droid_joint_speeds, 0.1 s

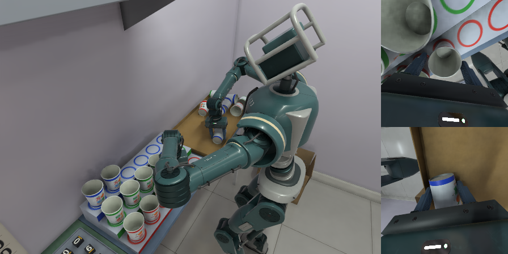R joints 89 34 -114 119 -92 72 -19, 315 -118 884, -18 -3 -98, 96 20 -18, 59. L joints 105 70 -119 129 -95 75 13, 337 278 943, -1 -1 -100, -70 -71 1, 82. Torso joints 434. Base. Camera -64 815 1703, 41 -69 -60, -86 -51 -1

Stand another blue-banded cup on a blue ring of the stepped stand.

[0.00, 0.01, 0.00, 0.01, -0.01, 0.00, 0.00, 0.55, 0.00, 0.00, 0.00, 0.01, 0.00, 0.00, 0.01, 0.25, 0.001, 0.000, 0.000, 0.00]
